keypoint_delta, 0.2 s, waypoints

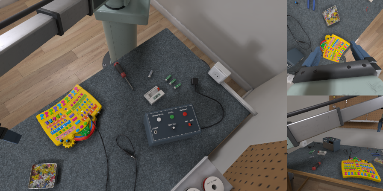R -420 563 75, 3 99 -10, -99 4 16, 94. Camera 900, 4 93 36, 100 -5 0

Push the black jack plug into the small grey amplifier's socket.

hold
